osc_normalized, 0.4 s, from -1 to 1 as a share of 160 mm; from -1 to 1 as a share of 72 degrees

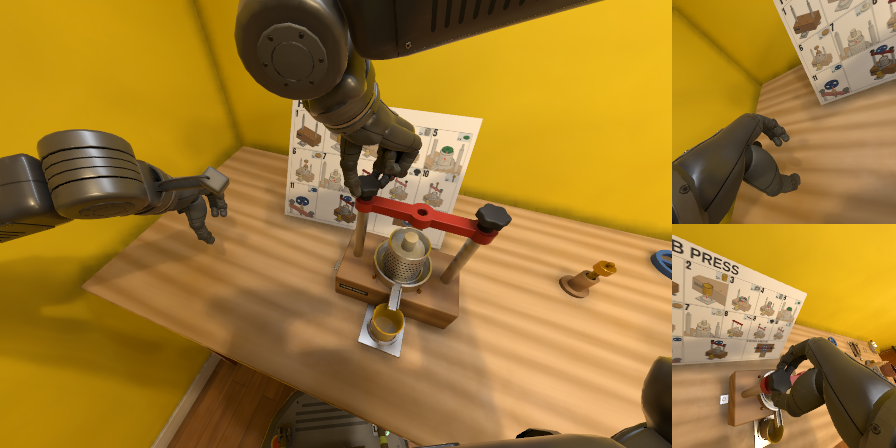R 375 -76 264, 0 0 -100, 52 -85 0, 29, tips 13 24 124, 24 69 125, 6 68 125, -10 43 56, -22 42 51. L 419 203 143, 0 0 -100, -100 0 0, 52, tips 15 -13 125, 24 -80 126, 7 -80 125, -10 -40 66, -22 -40 60. Base. Head -5 45. Camera 104 -5 488, 65 -6 -76, -8 -100 1

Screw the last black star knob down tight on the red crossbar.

[-0.001, 0.001, -0.002, -0.001, -0.002, -0.381, 0.69, 0.009, 0.005, -0.002, 0.000, 0.000, 0.000, 0.000, 0.000, 0.000, 0.000, 0.000, 0.000, 0.000, 0.000, 0.000, 0.004, -0.001, -0.002, 0.000, 0.000, 0.000, -0.07, 0.000, 0.000, 0.000, 0.000, 0.000, 0.000, 0.000, 0.000, 0.000, 0.000, 0.000, 0.000, 0.000, 0.000, 0.000, 0.000, 0.000, 0.000, 0.000, 0.000]
